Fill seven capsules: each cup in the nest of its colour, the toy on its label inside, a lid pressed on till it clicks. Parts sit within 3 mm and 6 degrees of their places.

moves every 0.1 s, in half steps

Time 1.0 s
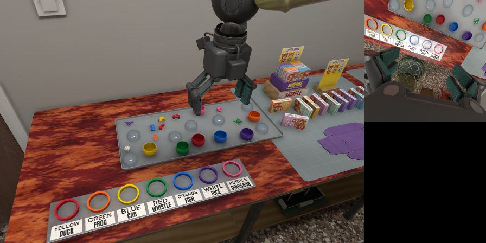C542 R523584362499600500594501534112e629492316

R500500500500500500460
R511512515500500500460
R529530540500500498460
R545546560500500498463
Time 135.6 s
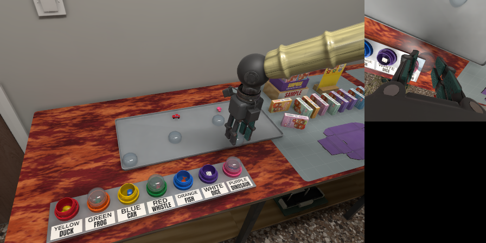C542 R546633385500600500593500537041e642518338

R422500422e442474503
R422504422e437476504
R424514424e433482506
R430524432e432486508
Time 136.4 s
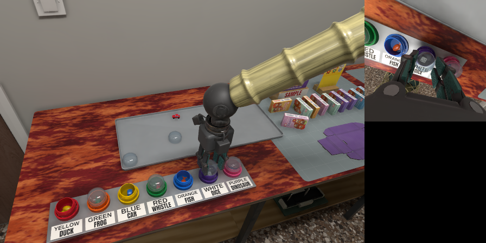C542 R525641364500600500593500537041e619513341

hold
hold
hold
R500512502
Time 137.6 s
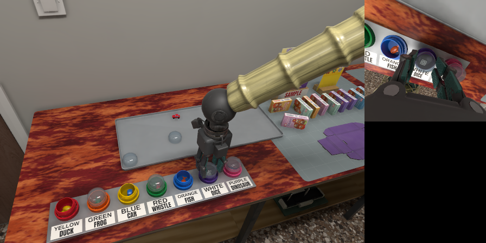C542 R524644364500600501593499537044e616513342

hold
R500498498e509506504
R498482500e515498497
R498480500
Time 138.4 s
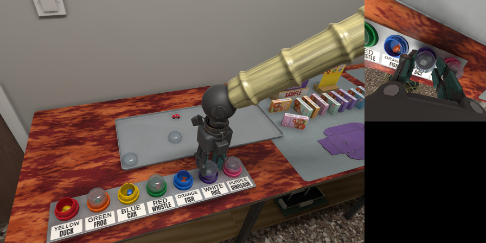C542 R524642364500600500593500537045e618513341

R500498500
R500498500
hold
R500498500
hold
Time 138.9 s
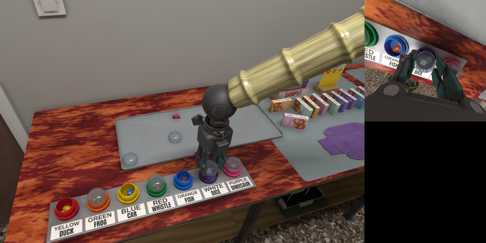C542 R524641364500600500593500537045e618513341

hold
hold
R500510500
R500520500
R500518500
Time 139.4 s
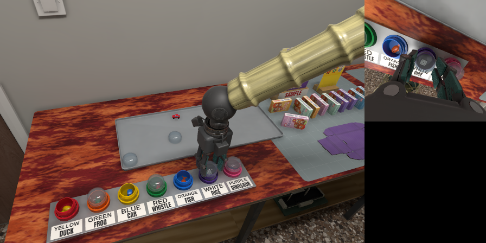C542 R524643364500600500593500537045e617514342

R498508500500500500516
R499502498
hold
hold
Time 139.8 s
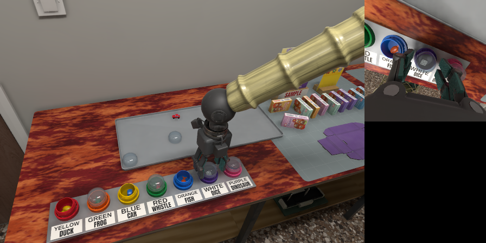C542 R524645364500600500593500537061e616514342

hold
hold
R504474511
R506450528e533496491
R513456557
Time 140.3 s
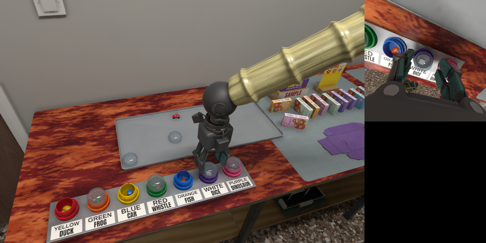C542 R525639367500600500593500537061e620513341

R519478583
R522494596
R522498596e518534521
R523500594e515538524
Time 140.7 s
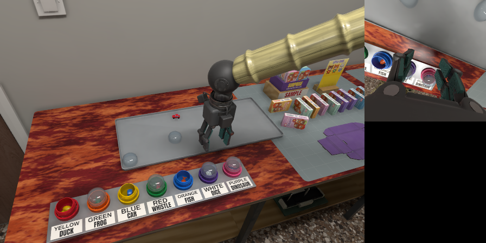C542 R530636386500600500593500537061e625519344

R524502598
R522502598
R520500595e499534520
R522500596
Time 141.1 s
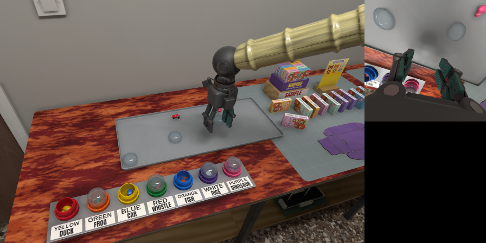C542 R535636407500600500593500537061e626526349

R522502598
R521508593
R519518583e488542526
R513528559
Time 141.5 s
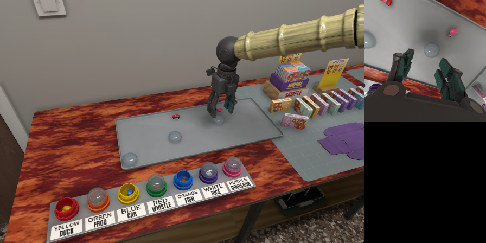C542 R541638428500600499593500537061e623535354

R506532534
R501518515
hold
hold
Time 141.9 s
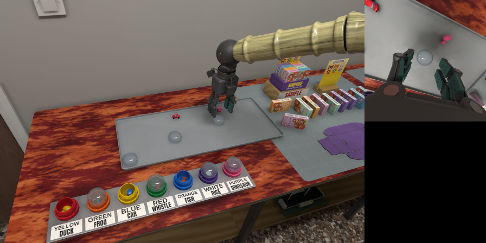C542 R542642433500600500593500537061e621538356

R500500498
hold
hold
R499500498
hold
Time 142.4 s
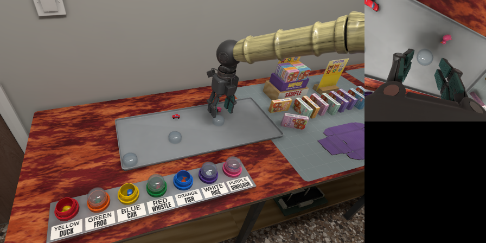C542 R542643432500600500593500537061e622538356

hold
hold
R499524498
R500548498
R500548500
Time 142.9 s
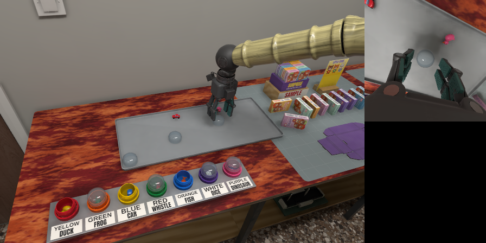C542 R542648432500600500593500537061e621540357

R500530500
R500512498
hold
hold
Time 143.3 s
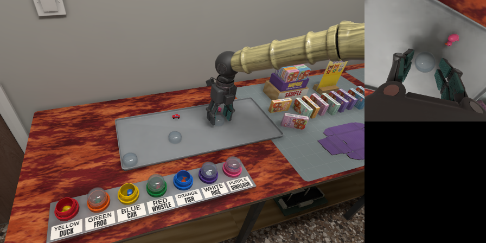C542 R542652432500600500593500537061e620542358

R498498500500500500477
hold
hold
hold
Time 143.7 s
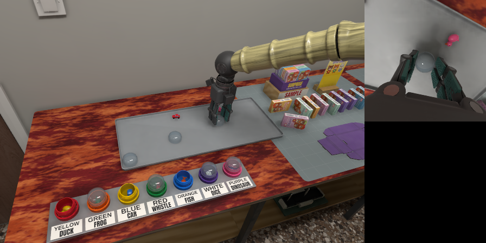C542 R542652432500600500593500537043e620542358

hold
R500500500500500500492
hold
hold
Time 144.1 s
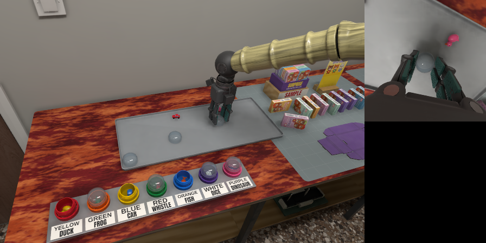C542 R542652432500600500593500537041e620542358

R499462498500500500505e512488493
R496426493e516470483
R487412470e512454476
R473424442e507448473
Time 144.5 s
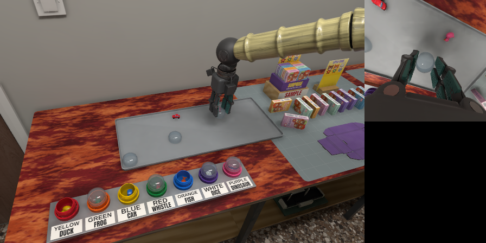C542 R540637428500600501593500537041e622536355

R459450420e500450473
R454476407e493458478
R452494400e488464481
R451498398e486466482
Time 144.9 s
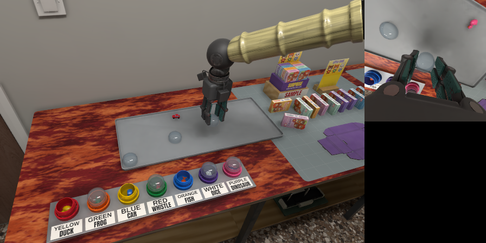C542 R529633407500600501593499537041e621525349

R450500400e481468483
R450500400e475468484
R450500400e471468483
R451500398e467470482
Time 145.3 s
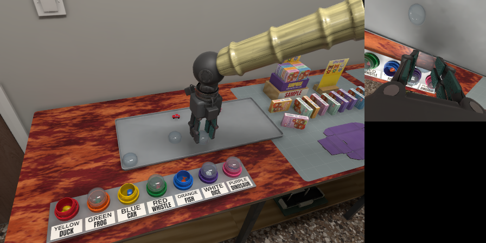C542 R518633385500600501593499537041e616518345

R450500398e463470481
R452502400e461472482
R453512404e454476487
R457524414e450484492
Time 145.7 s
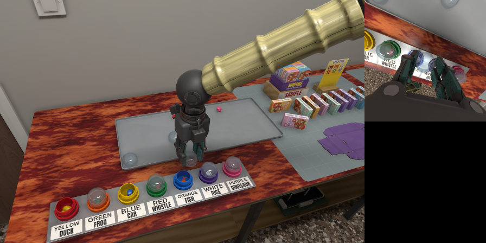C542 R507634364501600501593499537041e606511342

R471534442
R485536470
R496524489
hold
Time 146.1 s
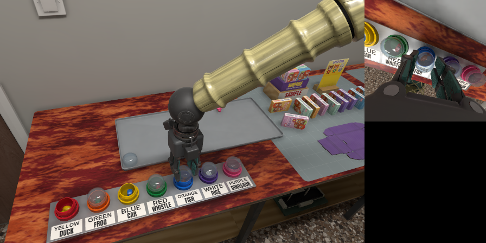C542 R505641358500600500593500537041e599511342

R500498500
hold
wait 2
R500500500
R500500502
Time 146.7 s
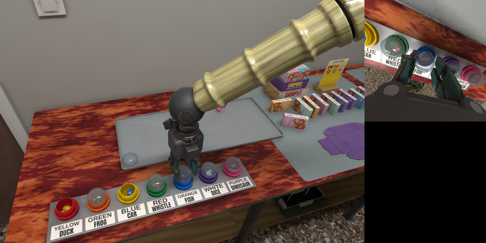C542 R504640358500600500593500537041e599511342

hold
R500500500
hold
hold
R500512500
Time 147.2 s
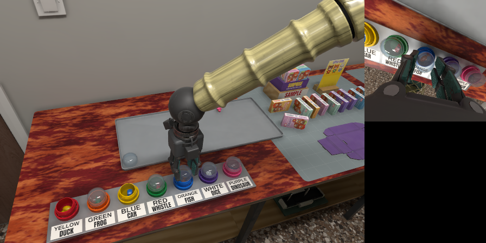C542 R504641358500600500593500537041e599511342

R500524500
R498530500
R500528500e491514510
R502530500
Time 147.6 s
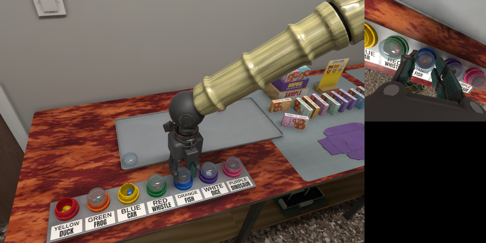C542 R504643358498600500593501537042e598513343

hold
hold
hold
R502518500500500498490
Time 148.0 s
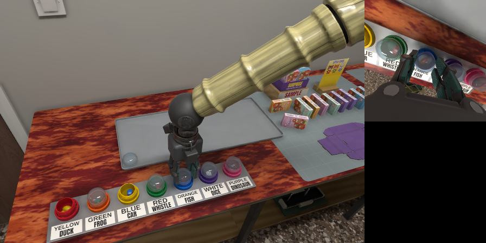C542 R504644358500600500593500537044e597513343

R502514500
R502498500
R502480500
R500478500
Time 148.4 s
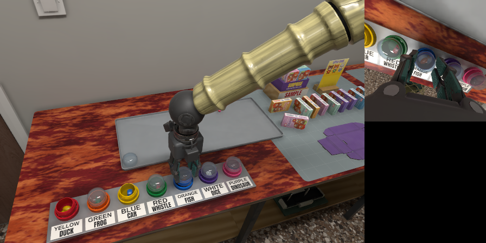C542 R504642358500600500593500537044e598512343

R500486498
hold
hold
hold
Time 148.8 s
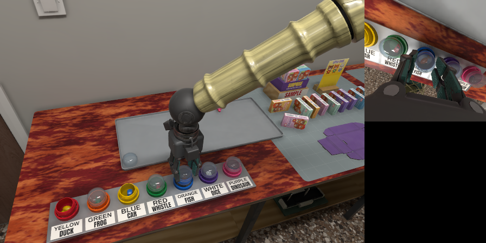C542 R505641358500600500593500537044e599511342

R498510500
R498520500
R498518500
R500508500500500500517
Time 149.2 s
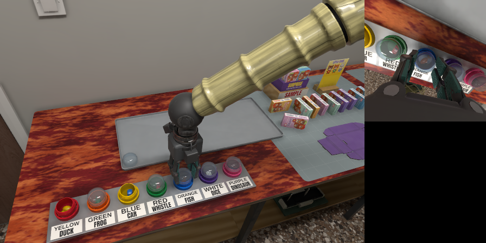C542 R504644358500600500593500537044e597512343

hold
hold
hold
hold
hold
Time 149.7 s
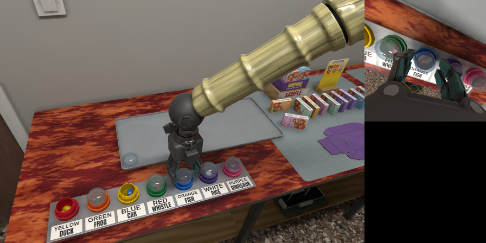C542 R504644358500600500593500537061e597513343

R497474512e516498500
R495452530e525496498
R492458558e517508506
R488480584e506526520
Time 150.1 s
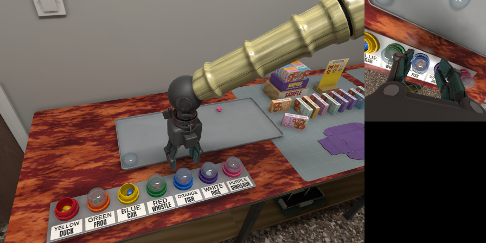C542 R503637367500600500593500537061e600513343

R484496599e495536528
R484500599e490538526
R485500597e484538525
R483502597e479538526
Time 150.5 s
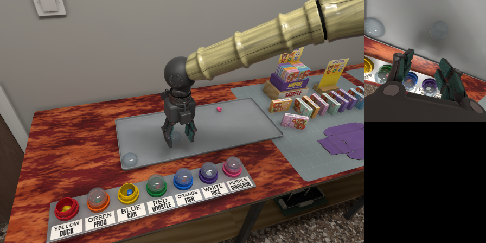C542 R500636390500600499593500537061e599522349

R485510597e477542527
R487520589e475544525
R491528564e479538520
R494530534e484526515
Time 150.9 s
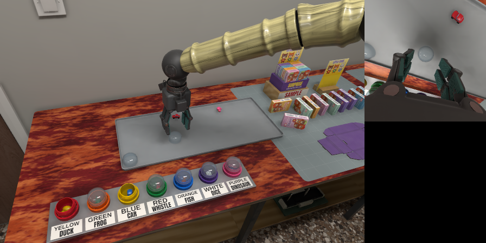C542 R498641406500600499593500537061e594531355

R497520514
hold
hold
hold
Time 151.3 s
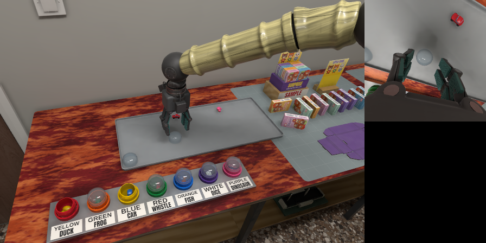C542 R498643407500600500593500537061e593533356

hold
R498524500
R498548500
R498548500
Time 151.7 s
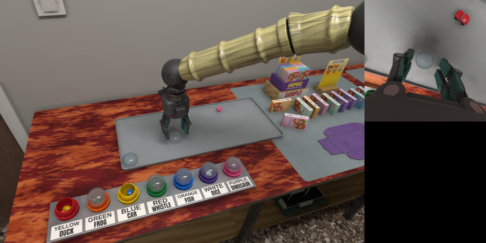C542 R498649407500600500593500537061e591535357

R499530498
R500512498
hold
hold
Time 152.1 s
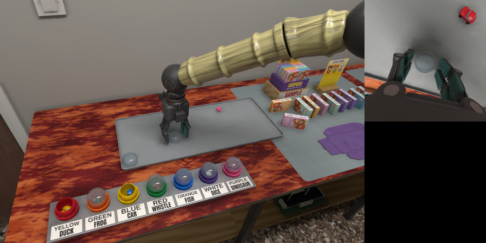C542 R498652407500600500593500537061e590536358

R500498500500500500477
hold
hold
hold
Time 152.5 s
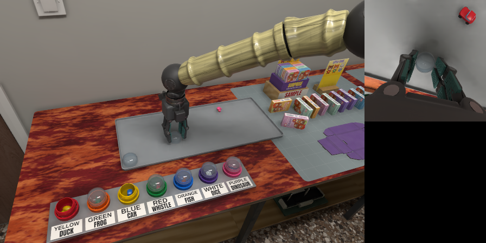C542 R498652407500600500593500537044e590536358

hold
hold
R499464498500500500491e512488495
R496426493e518470486
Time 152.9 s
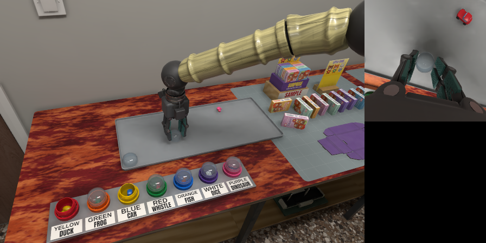C542 R498647407500600500593500537042e591535357

R486412472e510454476
R472424446500500500504e496450472
R457450424e482454471
R450476408e469464474
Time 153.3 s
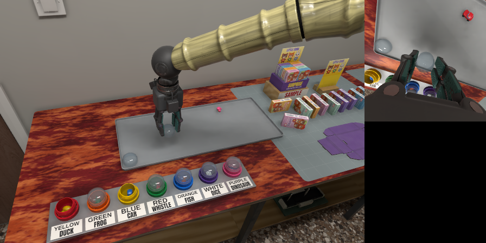C542 R490633394500600500593500537042e591525351

R449494403e464470477
R447498403e460474478
R449498403e458476478
R450500402e455476475
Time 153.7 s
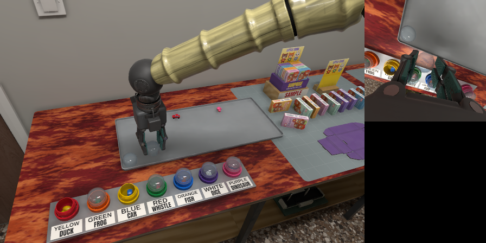C542 R479632373500600500593500537042e582518346

R448500401e451478474
R447502403e449480473
R450512408e446488477
R456526416e445494479
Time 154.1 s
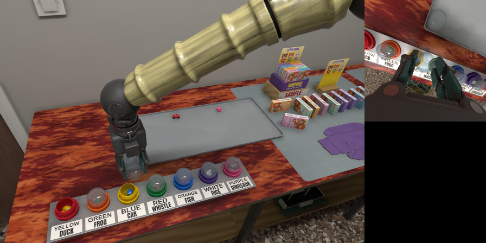C542 R467634352500600500593500537042e570514340

R471534442e457504490
R484534472e471510499
R496522491e489510504
R500508498
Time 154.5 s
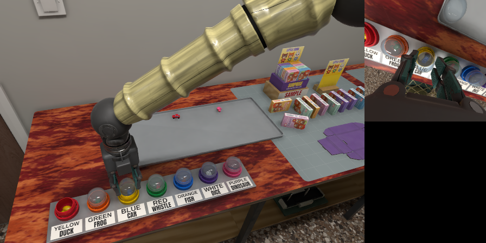C542 R464640346500600500593500537042e563515339

hold
hold
R500514500
R500526500
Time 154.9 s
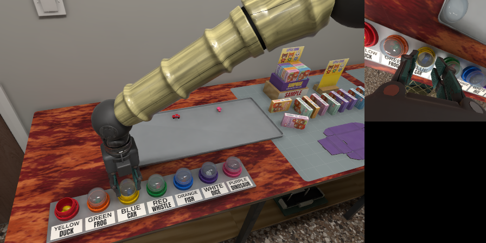C542 R464642346500600500593500537042e562515339

R498530500
R500528500
R500528500
hold
